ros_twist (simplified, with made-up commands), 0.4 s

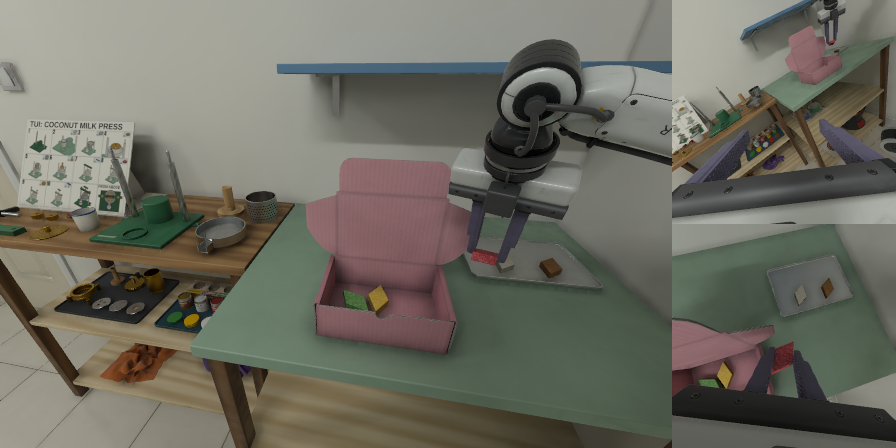R 448 -372 150, 25 -30 -92, -79 -61 -2, 33. L 318 375 154, 66 -68 -33, -76 -59 -28, 128. Base. Head -17 28. Camera 157 -27 396, 84 -26 -47, -29 -96 0

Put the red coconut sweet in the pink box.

right_twist: {linear: {x: 0.069, y: 0.190, z: -0.029}, angular: {x: -0.44, y: -0.33, z: 0.29}}
right_gripper: {position: 0.031}
left_twist: {linear: {x: 0.000, y: 0.000, z: 0.000}, angular: {x: 0.00, y: 0.00, z: 0.00}}
left_gripper: {position: 0.128}
cmd_vel: {linear: {x: 0.000, y: 0.000}, angular: {z: 0.000}}
head: {pan: 0.00, tilt: 0.00}
